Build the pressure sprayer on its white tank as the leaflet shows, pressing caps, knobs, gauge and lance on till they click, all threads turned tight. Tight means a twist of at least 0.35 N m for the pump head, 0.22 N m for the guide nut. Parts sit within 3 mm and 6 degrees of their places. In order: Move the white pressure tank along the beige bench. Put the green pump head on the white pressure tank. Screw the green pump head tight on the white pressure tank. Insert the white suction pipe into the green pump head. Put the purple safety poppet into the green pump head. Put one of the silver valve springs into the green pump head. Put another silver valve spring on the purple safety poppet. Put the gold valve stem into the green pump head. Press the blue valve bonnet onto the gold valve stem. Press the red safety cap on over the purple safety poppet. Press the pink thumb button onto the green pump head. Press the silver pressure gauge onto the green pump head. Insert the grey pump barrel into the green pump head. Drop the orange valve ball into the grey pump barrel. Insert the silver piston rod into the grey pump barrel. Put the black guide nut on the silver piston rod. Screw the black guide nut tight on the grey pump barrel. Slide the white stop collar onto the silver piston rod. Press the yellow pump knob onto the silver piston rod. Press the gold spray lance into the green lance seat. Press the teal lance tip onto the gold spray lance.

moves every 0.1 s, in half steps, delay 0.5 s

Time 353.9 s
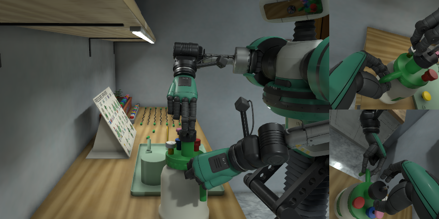C512 R517549439499600500500500400051t515514624i524579626m506580626r490541564l478540557e525509547 L524575420494559580597483519010t515466624i523440625m506441625r490457556l478458551e624512359

R500506500498424499500
R500516500499444502500
R502520501499468502500
R502512501
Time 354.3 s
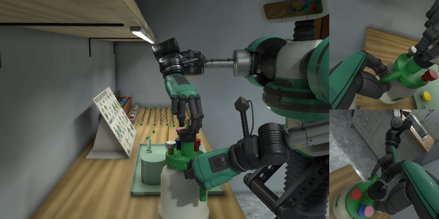C512 R517549439500600500554500416051t515514624i524579626m506580626r490540566l478540559e525515537 L523575420494559580597483519010t515466624i523440625m506441625r490457556l478458551e624512359

hold
hold
R500500500
Rt500503500i500497500m500496500
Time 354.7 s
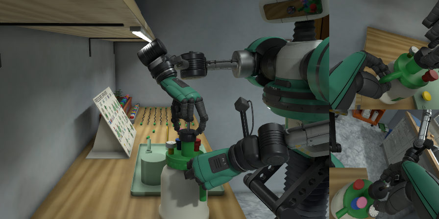C512 R517551439500600500582500443051t515514624i524579626m506580626r490540566l479539560e526515527 L523575420494559580597483520010t515466624i525440625m506441625r490457556l478458551e624512359

Rt500509500i500491500m500491500
Rt500512500i500487500m500487500
Rt500511500i500494500m500492500
Rt500503499i500497499m500498498 Lt504468485
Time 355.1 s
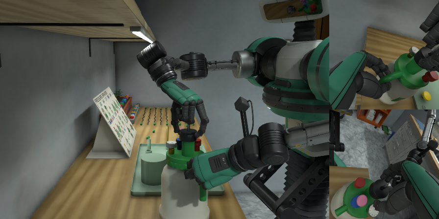C512 R517552439500600499584500445051t515514624i524579626m506580626r490540566l479539560e527516526 L524575420494559580597483520010t515466624i525440625m506441625r490457556l478458551e624512359

R499502502t501509498i499494498m500496497r500501498l500501498
R499504502t502516496i499491497m500492496r500500497l501500497
Rt501509498i499494499m500496499r500500497l501500497
R499504502t501505499i499495499m500498500r500500497l500500497
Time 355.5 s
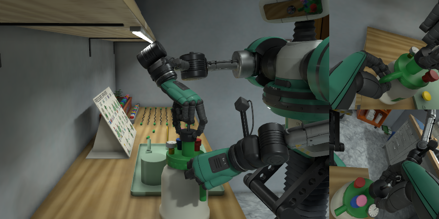C512 R517552439500600499584500445038t515520625i524573627m506572627r490540566l479539560e527516525 L524575420494559580597483519010t515466624i525440626m506440625r490457556l478458551e624512359

hold
Rr500501498l500501499
Ri499495499
R499506502502506501500
R499506502502540501500
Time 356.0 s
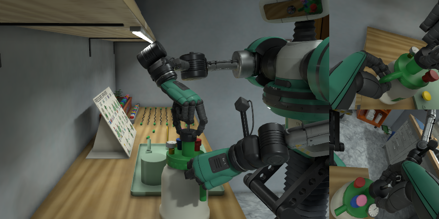C512 R517552439500600499583500445037t515521624i524574626m506572625r490540562l479539556e527516526 L524575420494559580597483519011t515466624i525440626m506440625r490457556l478458551e624512359

R499506502502580501500
R498504504502602501500
R501504503500608500500
R502504501500608500500
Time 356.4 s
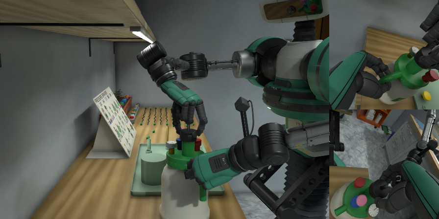C512 R517552439500600499583500445037t515520624i524574625m506572625r490541561l479540555e527516526 L524575420494559580597483519011t515466624i525440626m506440625r490457556l478458551e624512359

R502504501500608500500
R502504501500608500500
R503504499500608500500 Lt505468485i496516494
R503504499500608500500
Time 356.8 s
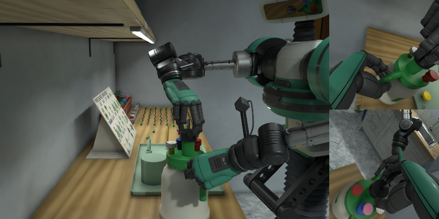C512 R517552439499600501535501406038t515520624i524573625m506572625r490541561l479540555e525516541 L524575420494559580597483519010t515466624i525440625m506440625r490457556l478458551e624512359

R501504498499608502500
R501504498499608502500t503508499i499497500m500499500
R502504496499608502500
R502504496502610501500
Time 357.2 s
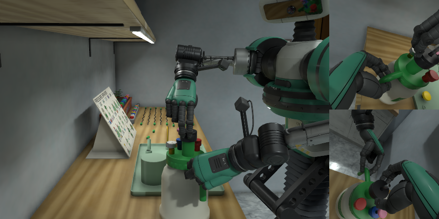C512 R517552439500600501471501404038t514519624i524573625m506571625r490541561l479540555e525510548 L524575420494559580597483519011t515466624i525440626m506440625r490457556l478458551e624512359

R502504496502610501500
R500504496502608501500t505510499
R501504498502600501500
R501504498502566501500t505512498i500496499m500497499r500501499l500500499
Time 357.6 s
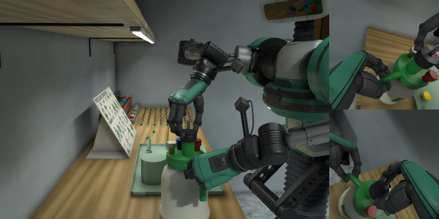C512 R517552440501600499410500457038t513518624i523572625m506571625r490541561l479540555e526503537 L524575420494559580597483519010t515465624i524440626m506440625r490457556l478458551e624512359

R503504499502528501500
Rt505513498i499494499m500495499r499501498l500501498
Rt505514498i499493499m500494499
R499504497t505515498r500500498
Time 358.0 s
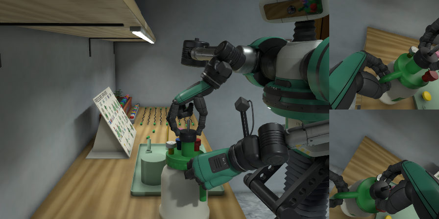C512 R517552439500600499404501528038t513519624i523572625m506572625r490541561l479540555e529505518 L523575420494559580597483519010t515465624i524439626m506440625r490457556l478458551e624512359

Rt505516497i499492499m500493498l500500499e502496496
R500500500t505517497r500501498l500500498
hold
hold
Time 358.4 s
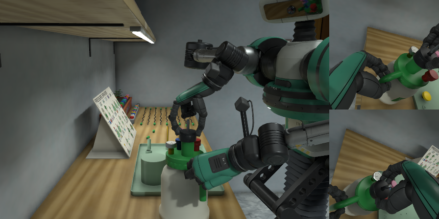C512 R517552440500600500408500540038t514520624i523573625m506572625r490542559l478541554e530505515 L523575420494559580597483519010t515465624i524439626m506440625r490457556l478458551e624512359

hold
R500500500
hold
hold
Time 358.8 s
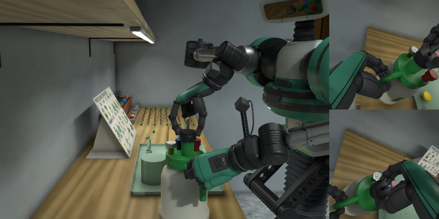C512 R517552440500600500408500540037t515520624i523573626m506572625r490543557l478541551e530505515 L523575420494559580597483519010t515465624i524439626m506440625r490457556l478458551e624512359

hold
hold
Rt502509498i499495499m500497499
Rt499500500i500499500m500500501
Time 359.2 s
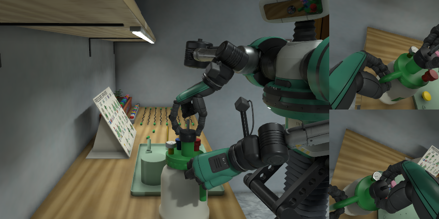C512 R517552440500600500408500540037t515520624i523573626m506571625r490543557l478541551e530505515 L523575420494559580597483519010t515465624i524439626m506440625r490457556l478458551e624512359

Rt500499500i500501500m500501500
Rt500499500i500502500m500502500
Rt501499500i500503500m500503500
Rt501498500i500503500m500503500
Rt501495500i500505500m500506500r500499502l500500502
Rt500496500r500500504l500499503
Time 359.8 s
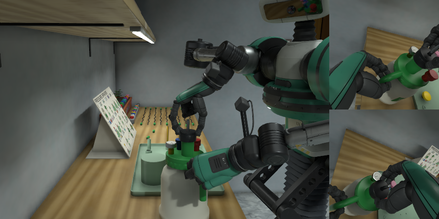C512 R517552440500600500408500540039t515518624i523573626m506572626r490543557l478541551e530505515 L524575420494559580597483519010t515465624i524440626m506440625r490457556l478458551e624512359

Rt500498500r500499504l501498504
Rm501501500r500499503l501499505
R500490500500494500500t500501500r500500502
R500476496500482500500r500500502l500500503e500470511
R500474496497456501500r500500502e494458536
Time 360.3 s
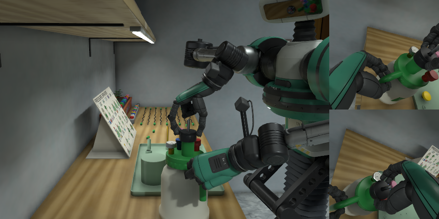C512 R517552440500600500408500540048t515514624i523578626m506578625r490542558l478541552e530505515 L523575420494559580597483519010t515465624i524440626m506440625r490457556l478458551e624512359

R501484498497422501500r500500502e485466569
R501496503498398499500r500500502l501500501e478494590
R500500504500390500500
R499500502498388499500r500499501
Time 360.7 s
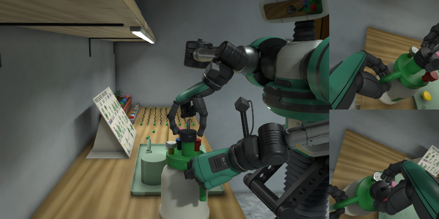C512 R517551439500600500407500537051t515514624i523580626m506579625r490542562l479540557e530503516 L523575420494559580597483519010t515465624i524440626m506440625r490457556l478458551e624512359

R500500500498386499500
R500500500498388499500r500499501
R499500502498390499500
R499500502498392499500
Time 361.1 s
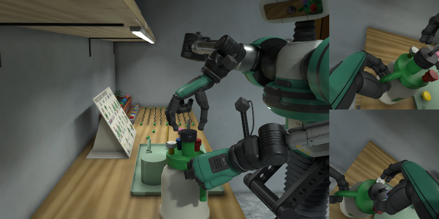C512 R517549439500600500402500483050t515514624i523580626m507579625r490542565l479539559e527500532 L524575420494559580597483519010t515465624i524440626m506440625r490457556l478458551e624512359

R498500499498392499500
R498500499498392499500
R500500500498388499500
R500500500498386499500e501524434
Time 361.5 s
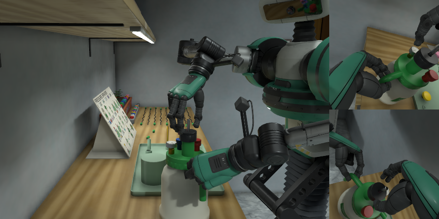C512 R517549439500600501442500418050t515514624i523580626m507579625r490541566l479539559e525507546 L523575420494559580597483519010t515465624i524440626m506440625r490457556l478458551e624512359

R501500498498386499500e505502414
R501502498498398499500
R503516499498426499500
R502522501500458500500
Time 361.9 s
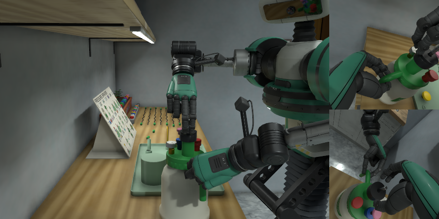C512 R517549439499600501504501400050t515514624i523580626m507579625r490540566l479539559e525513546 L523575420494559580597483519010t515465624i524440626m506440625r490457556l478458551e624512359

R501516503500484500500
R499504502
R499500502500500500500
R500498500
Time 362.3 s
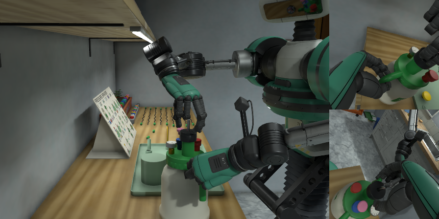C512 R517549439500600500572500431050t515514624i523580626m507579625r490540566l479539559e526516531 L523575420495559580597483519010t515465624i524440626m506440625r490457556l478458551e624512359

Rt500502500i500498500m500498500
Rt500507500i500492500m500493500
Rt500512500i500488500m500488500
Rt500511500i500488500m500488500
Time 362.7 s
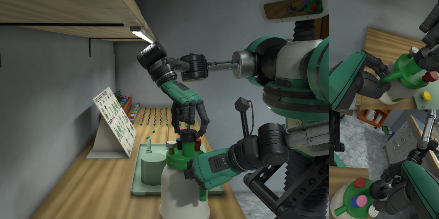C512 R517552439500600499584499445050t515514624i523580626m507579625r490540566l479539559e527517525 L523575420494559580597483519010t515465624i524440626m506440625r490457556l478458551e624512359

Rt500501499i500498499m500501499
Rt501509498i499496498m499500498r500500498l500500499 Lt506468485i497517493m499515493
R499502502t502516496i499493497m499497497r500500497l500500497
Rt502517496i499491498m500494498r500500497
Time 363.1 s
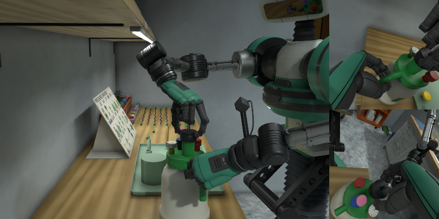C512 R517552439500600500584500445045t515517624i523577626m507577625r490540566l479539559e527517525 L523575420494559580597483519010t515465624i524440626m506440625r490457556l478458551e624512359

R500502500t502517496i499489498m500493498r500500497l501500497
R502502501t502516497r500500497
R502504501r500500497l501501498
Rr500500497l500500498
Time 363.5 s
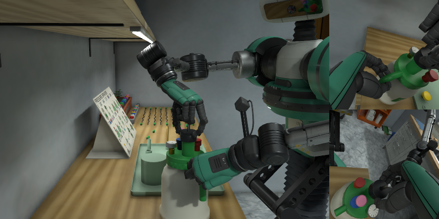C512 R517552439500600500584500445038t515520624i524574625m506572625r490540565l479539559e527517525 L524575420494559580597483519010t515465624i524440626m506440625r490457556l478458551e624512359

R500502500500502500500
R500502500502534501500m500494499r500501497l500500498
R499502502502574501500
R501502503501600503500
R501504503500608500500r499501499l500501499
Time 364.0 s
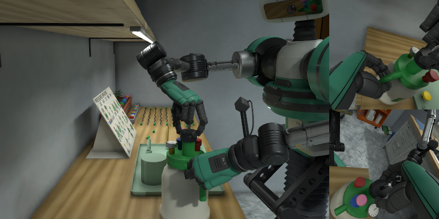C512 R517552439500600499584499445036t515521624i524573625m506571624r490540560l479540554e527517525 L524575420495559580597483519010t515465624i524440626m506440625r490457556l478458551e624512359

R502502501500608500500
R502502501500608500500
R503502499500608500500t503517496r500502499l500501499
R503502499500608500500
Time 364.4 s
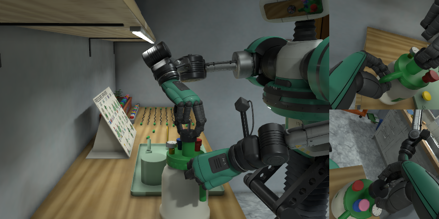C512 R517552439500600500555501416036t515521624i524573625m506570624r491541557l479540552e525518536 L523575420494559580597483519010t515465624i524440626m506440625r490457556l478458551e624512359

R503502499500608500500
R502502496500608500500
R502500496502608501500
R502500496502608501500
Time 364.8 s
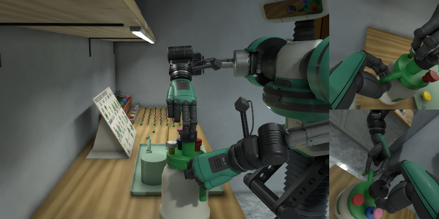C512 R517552439500600500484500401036t514520624i524572625m506570624r490542556l478541551e525513548 L524575420495559580597483519010t515465624i524440625m506440625r490457556l478458551e624512359

R502502496501608503500
R502502496501608503500t506519496m500496499
R502502496502608501500
R503502497503606499500
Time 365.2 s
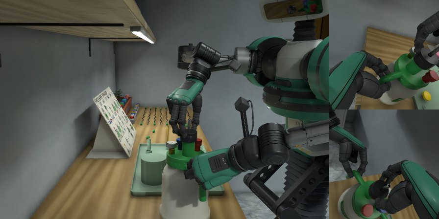C512 R517552439501600500421501438036t514519624i524571625m506569624r490543556l478542551e525507541 L523575420494559580597483519010t515465624i524440626m506440625r490457556l478458551e624512359

R503502497502574501500
R503502497502534501500
hold
hold
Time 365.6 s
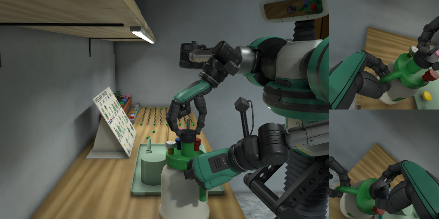C512 R517552439500600499400500499036t513519624i524571625m506570624r490543556l478542551e526506528 L523575420494559580597483520010t515465624i524440626m506440625r490457556l478458551e624512359

hold
hold
R501500498500500500500
hold
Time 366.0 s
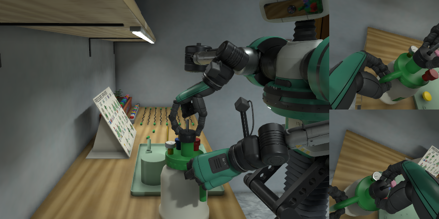C512 R517552439499600500408499540036t514520624i524572625m506570625r490543556l478542551e530508514 L523575420494559580597483520010t515465624i524439626m506440625r490457556l478458551e624512359

R500500500
hold
Rt504513498i499493499m500496499
Rt501504500i500498500m500499500
Rt500499500i500501500m500501500
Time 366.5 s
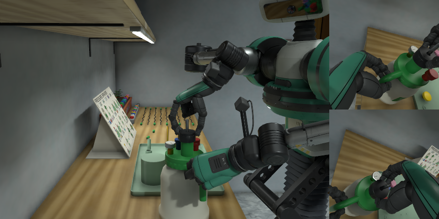C512 R517552439499600500408499540036t515520624i524572625m506570625r490543556l478542551e530508515 L523575420494559580597483520011t516465624i524439626m506440625r490457556l478458551e624512359

Rt500499500i500501500m500501500
Rt500498500i500502500m500502500
Ri500503500m500502500
Rt501496500i500505500m500507500r500499502l500499501
Rt501496500m500507500r500498504l500499504
Rt501497500r500496505l500499503
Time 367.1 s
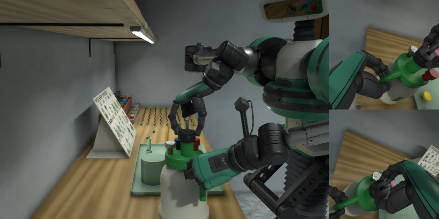C512 R517552439499600500408499540039t514518624i524574625m506571625r490543556l478542551e530508515 L523575420494559580597483520011t516465624i524439626m506440625r490457556l478458551e624512359

Rt501500500m500501500r500499506l501499505
R502496501500498500500t500501500r500500504
R501484498499486497500r500501503l500500503e497476512
R499476497499468497500r500500502l500500502e495450528
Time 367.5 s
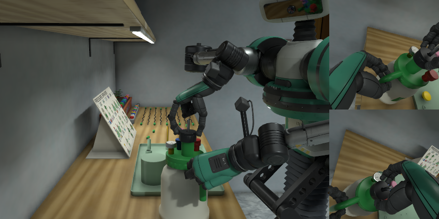C512 R517552439499600500408499540045t514516624i524577625m506575625r490543556l478541551e530508514 L524575420494559580597483519011t515465624i524440626m506440625r490457556l478458551e624512359

R498480499498436499500r500500502e489444554
R500492500498406499500e482466581
R501498503498390499500l501500501e478502601
R501500503498386499500
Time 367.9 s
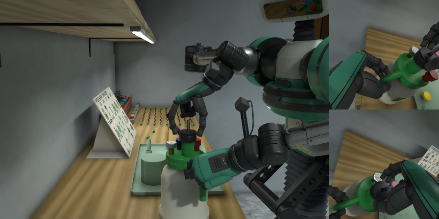C512 R517552439500600500408500539050t515514624i524579625m506579625r490541563l479540557e530507515 L523575420494559580597483519011t515465624i524440625m506440625r490457556l478458551e624512359

R501498503497386501500l500499501
R502500501498388499500
R500500500498390499500
R498500499496390498500
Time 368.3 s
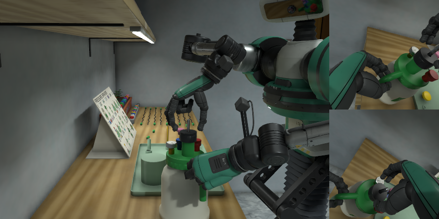C512 R517549438501600500400501500050t515514624i524579625m506579625r490541565l478540558e528500524 L524575420494559580597483519011t515465624i524440625m506440625r490457556l478458551e624512359

R497500501496392498500
R499500502496392498500
R500500500498390499500
R500500500498388499500e500526442
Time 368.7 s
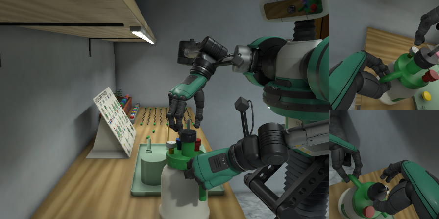C512 R517549439500600501436501423050t515514624i524579625m506579625r490541566l478539560e525507545 L524575420494559580597483519011t515465624i524440625m506440625r490457556l478458551e624512359

R500498500498386499500e502506421
R500500500496390498500
R501510498496414498500
R503522499498446499500
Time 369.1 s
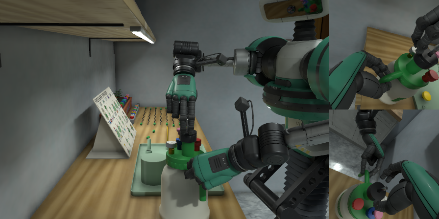C512 R517549439500600500506500400050t515514624i524579625m506579625r490541566l478539560e525515544 L523575420494559580597483519010t515465624i524440625m506440625r490457556l478458551e624512359

R502518501499474502500
R501508503
hold
hold
